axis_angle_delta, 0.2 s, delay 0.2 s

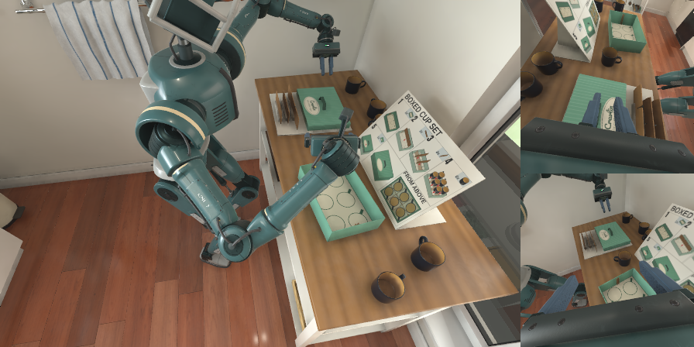R 458 -81 1091, -5 86 -51, 99 11 9, 110. L 448 449 987, 21 -72 -66, -96 -28 0, 24. Base. Camera 377 -660 1616, -13 61 -78, 98 20 0

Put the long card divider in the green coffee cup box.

right position: 0.0 0.0 0.0
left position: -4.8 -2.1 -2.7; rotation: -0.46 0.64 -0.62 0.1
base: 0.0 0.0 0.0
